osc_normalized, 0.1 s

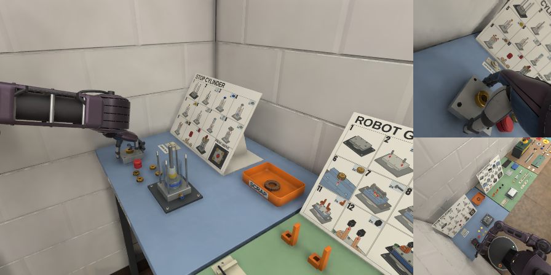R 443 157 871, 0 0 -100, 100 5 0, 77, tips 13 -6 104, 20 84 105, 5 83 105, -9 34 55, -18 33 50. Base. Camera 275 -691 1328, 46 77 -44, 86 -52 -1

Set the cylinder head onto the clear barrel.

[0.000, 0.000, 0.000, 0.000, 0.000, 0.000, -0.47, 0.000, 0.045, -0.003, 0.000, -0.021, 0.001, 0.000, -0.026, -0.003, 0.000, 0.000, -0.007, 0.006, -0.001, -0.010, 0.000, 0.000, 0.000]
